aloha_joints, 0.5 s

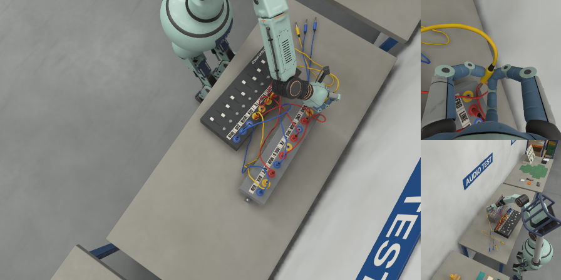R joints 29 28 99 78 51 -44, 599 -128 1048, 65 47 -60, 68 -70 20, 7, tips 0 -18 132, 7 5 131, -4 6 132. Torso joints 277. Base. Camera 433 -694 2143, -11 17 -98, 84 54 0
[0.504, 0.486, 1.723, 1.366, 0.889, -0.774, 0.05, 0.000, -0.018, 0.132, 0.007, 0.005, 0.131, -0.004, 0.006, 0.132, 0.277, 0.000, 0.000, 0.000]

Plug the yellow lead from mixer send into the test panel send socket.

[0.516, 0.443, 2.044, 2.162, 0.945, -1.054, 0.00, 0.000, -0.007, 0.126, -0.005, -0.003, 0.121, 0.008, -0.005, 0.120, 0.277, 0.000, 0.000, 0.000]
